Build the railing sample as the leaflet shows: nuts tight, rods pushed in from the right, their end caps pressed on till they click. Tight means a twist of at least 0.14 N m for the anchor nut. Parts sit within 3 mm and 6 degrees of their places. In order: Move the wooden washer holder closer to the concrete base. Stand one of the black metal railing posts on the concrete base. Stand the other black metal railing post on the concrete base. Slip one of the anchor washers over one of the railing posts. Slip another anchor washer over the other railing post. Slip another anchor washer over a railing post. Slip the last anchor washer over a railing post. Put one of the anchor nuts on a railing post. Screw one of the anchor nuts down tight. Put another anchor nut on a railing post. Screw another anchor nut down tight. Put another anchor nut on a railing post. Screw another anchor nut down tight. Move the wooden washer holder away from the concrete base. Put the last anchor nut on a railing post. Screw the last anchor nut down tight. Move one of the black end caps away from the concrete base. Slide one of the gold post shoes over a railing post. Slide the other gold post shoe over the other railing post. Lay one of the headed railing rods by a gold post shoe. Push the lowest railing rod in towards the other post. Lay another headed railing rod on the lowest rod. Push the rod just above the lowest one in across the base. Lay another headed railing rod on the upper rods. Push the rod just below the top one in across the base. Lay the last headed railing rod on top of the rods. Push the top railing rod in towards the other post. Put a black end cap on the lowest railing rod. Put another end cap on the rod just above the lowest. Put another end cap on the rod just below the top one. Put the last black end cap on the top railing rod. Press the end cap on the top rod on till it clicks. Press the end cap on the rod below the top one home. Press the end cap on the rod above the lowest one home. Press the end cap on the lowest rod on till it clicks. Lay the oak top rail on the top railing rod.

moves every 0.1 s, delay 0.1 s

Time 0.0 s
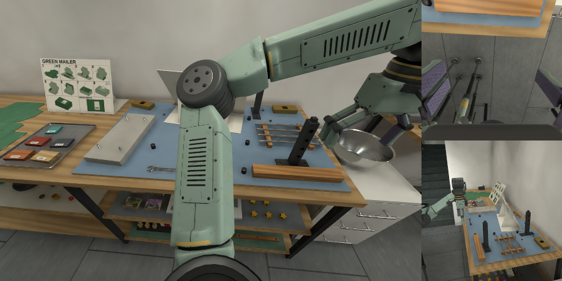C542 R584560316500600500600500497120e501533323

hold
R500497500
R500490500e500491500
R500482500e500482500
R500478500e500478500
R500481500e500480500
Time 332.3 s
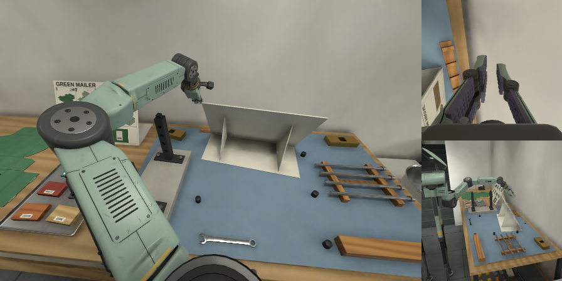C542 R488587426512576563506436576014e444545305

hold
B500499500
B500497500
B500494500
R501500500 B499491500
B499488500
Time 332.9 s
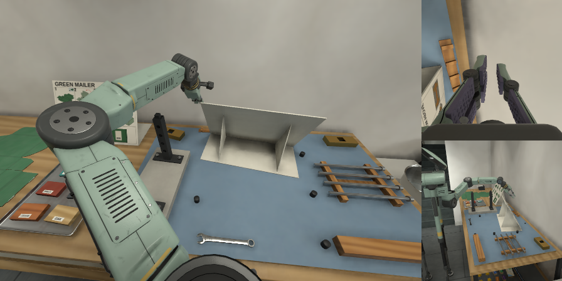C542 R488587426512576563506436576014e444545305

B499485500
B500483501
B499481501
B499478500
B499476500
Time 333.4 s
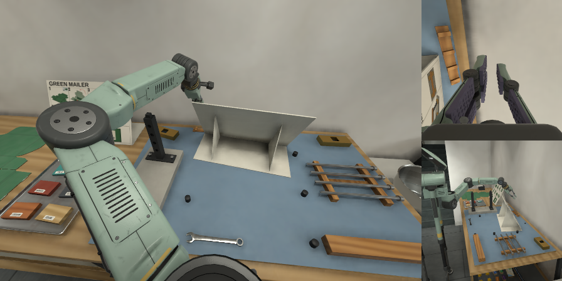C542 R489587426512576563506436576014e443545305

B499473500
B498472500
B498470501
B499468501
B499466501
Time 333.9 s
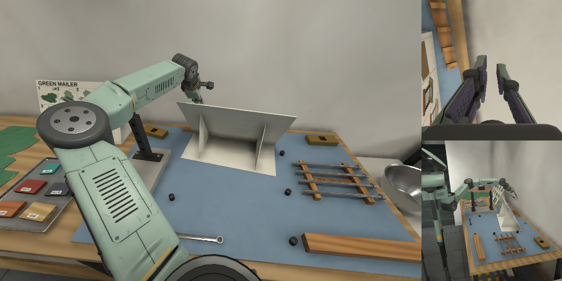C542 R489587426512576563506436576014e444545305

B498464500
B498462500
B498461500
B498460501
B498459501
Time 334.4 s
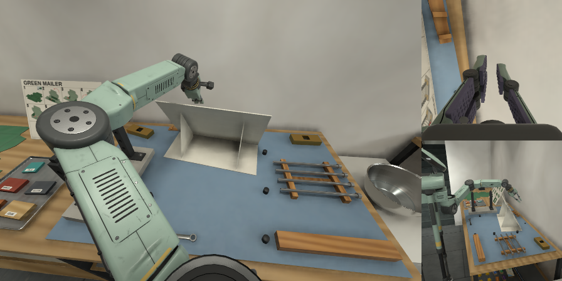C542 R489587426512576563506436576014e442545305

B498458501
B498456500
B498457500
B498455501
B498455501
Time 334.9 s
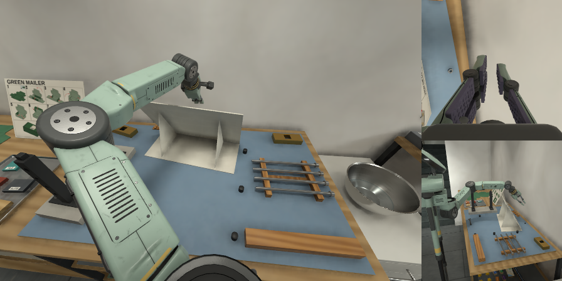C542 R489587426512576563506436576014e442545305

B498454501
B498455500
B497455501
B497454501
B498455501
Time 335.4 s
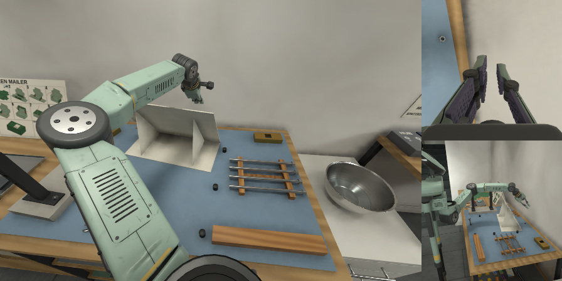C542 R489587426512576563506436576014e442545305

B498455500
B498457500
B498457501
B498458501
B498460500
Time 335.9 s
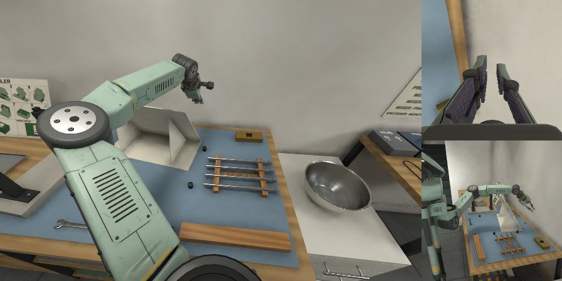C542 R489587426512576563506436576014e442545305

B498462500
B498462501
B498463501
B498465500
B499466500
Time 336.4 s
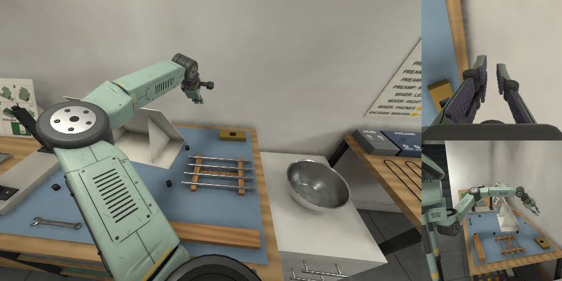C542 R489587426512576563506436576014e442545305

B499469501
B499471501
B498473500
B498476500
B499477500
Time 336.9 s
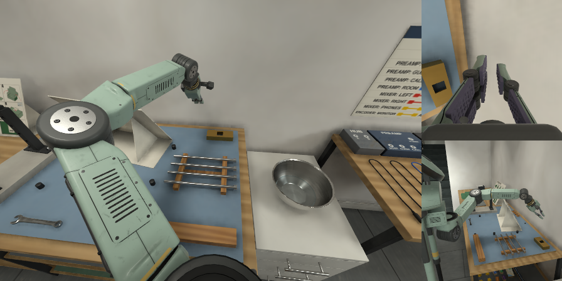C542 R489587426512576563506436576014e443545305

B500480500
B499482500
B499485501
B499488501
B500491500
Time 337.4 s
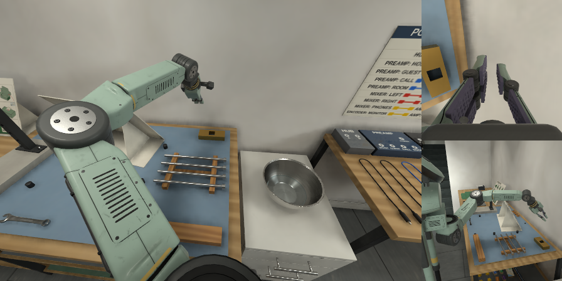C542 R489587426512576563506436576014e444545305

B500493500
B500495500
hold
hold
hold
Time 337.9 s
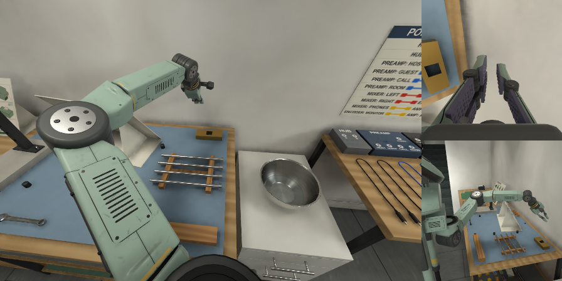C542 R489587426512576563506436576014e444545305

R492502501499497500486e498505501
R482504501499492501500e496508501
R469508502498487502500e497507500
R461510503498484502500e497509501
R458510504499482502500e498507502
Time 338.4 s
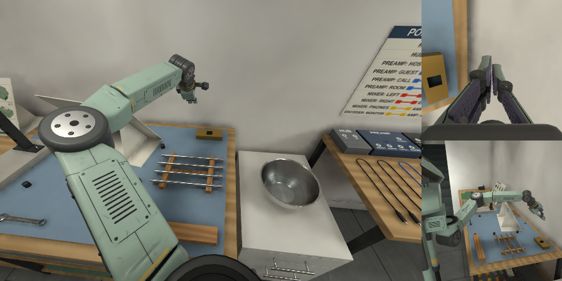C542 R479589427502578563496437578000e443547305

R457511504499481503500e500503501
R457512503500481503500e502500502
R457513503500481503500
R458514503501481503500
R459515503502482504500
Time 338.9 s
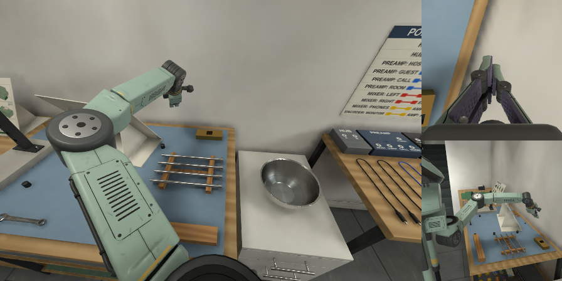C542 R455596429477578558472437573000e443549306

R457517502502481504500
R459517502503482504500
R461519503504482504500
R462520503504482504500
R463523503505482505500
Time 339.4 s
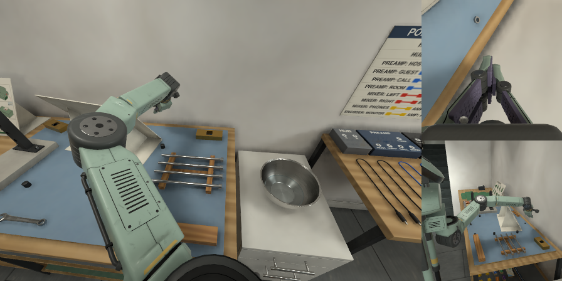C542 R432605430453573550453432556000e446553310

R463524502506482505500
R467524502505484505500
R470523502505486505500
R478519502505489504500
R485513501504492503500
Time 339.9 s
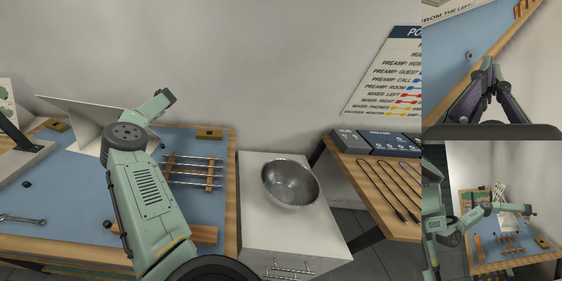C542 R414618431433564539446423534000e451564318

R493507501
R497502500500499501500
R500501500
hold
hold
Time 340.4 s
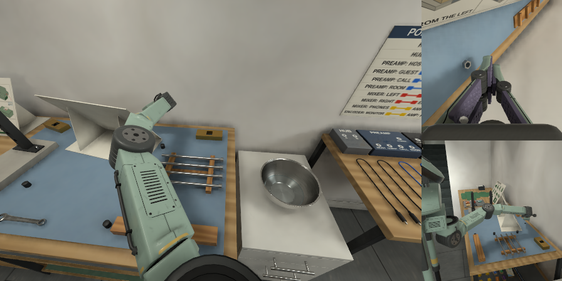C542 R411621432430561536446421529000e454568320

hold
R496505502
R492510503
R491514504
R491513504501500500500
R494514502
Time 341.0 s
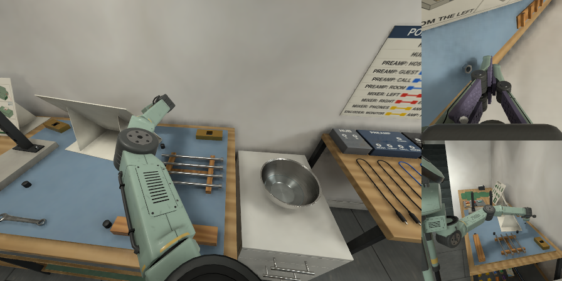C542 R408624433430562536446421529000e456572322

R498512501
R502509499500500500500
R505505498
R508501497
R512500496
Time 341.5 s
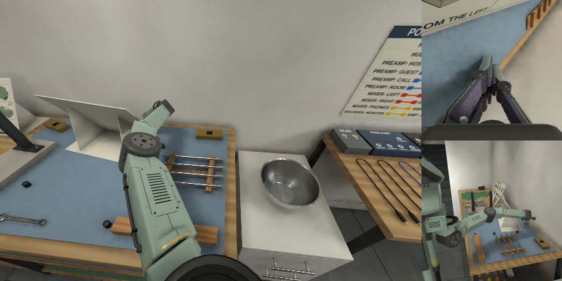C542 R408630433430561537445421528000e456575322

R514500494
R515502493
R515502494
R516501494
R515501494
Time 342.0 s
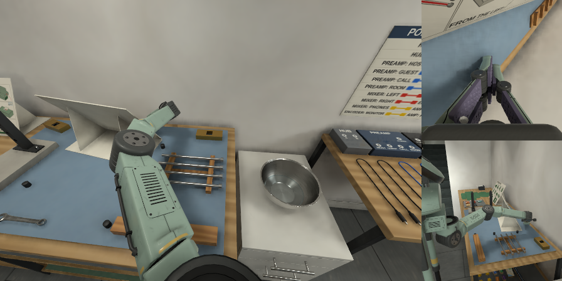C542 R415630430430561537446421528000e453571320

R515501494
R515501494
R516502494
R516502494
R516502494
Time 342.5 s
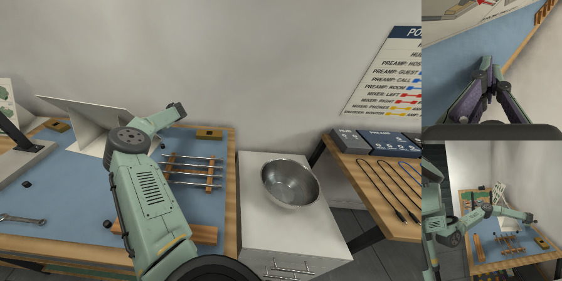C542 R423630427430561537446421528000e451568319

R516502494
R516502494
R516503494
R516504494
R516504494
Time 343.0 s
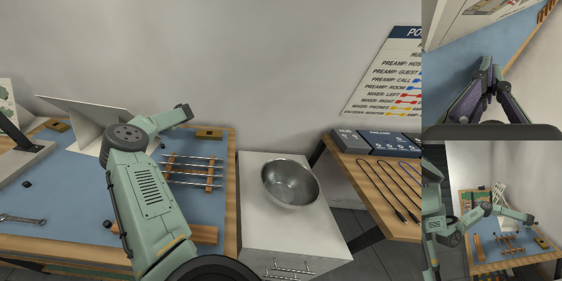C542 R432629423430561537446421528000e451565318

R517504494
R517504495
R517504495
R517504494
R516504494
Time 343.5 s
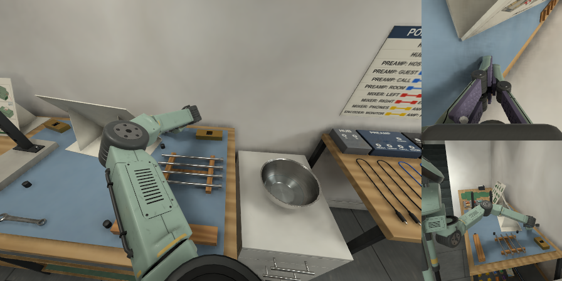C542 R440629420429560537446420528000e452563318

R516504495
R517504495
R515504495
R513504495
R510504496
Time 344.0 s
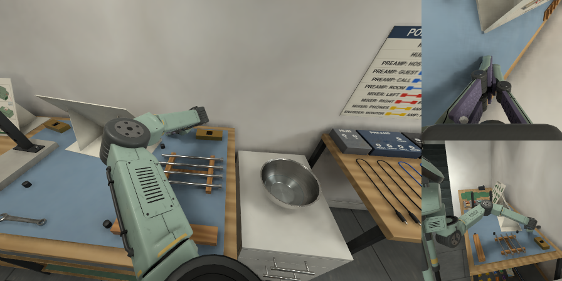C542 R448629417430561537446421528000e453562318

R507504498
R504504500
hold
hold
hold
